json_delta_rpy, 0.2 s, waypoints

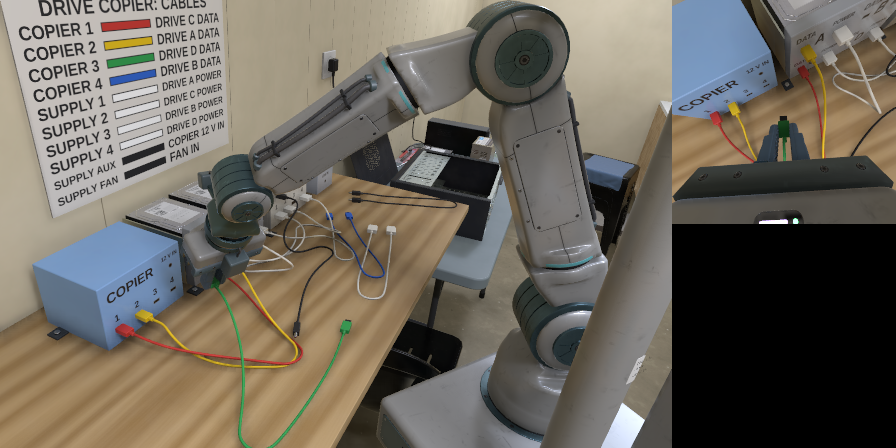R 400 405 96, 46 9 -88, 20 -98 1, 15. Base. Camera -248 565 548, 76 -45 -47, -48 -88 6

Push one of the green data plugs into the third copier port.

{"arm": {"position": {"x": 12.4, "y": 25.2, "z": -5.4}, "rotation": {"roll": 0.5, "pitch": -0.1, "yaw": 8.9}, "grip": 0.00}, "base": {"forward": -0.1, "left": 0.0, "turn_left": 0.0}}
